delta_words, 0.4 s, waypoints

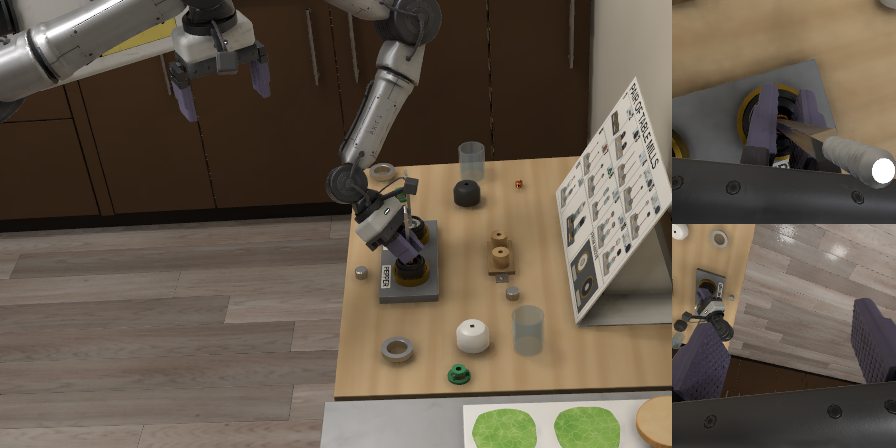R -222 664 1273, 0 100 0, -89 0 -45, 94. L 5 1209 1628, 62 71 -34, -48 0 -88, 13. Base. Camera 2127, -6 57 82, 99 11 0

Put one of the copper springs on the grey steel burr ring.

L right 0 open 21 B500500500
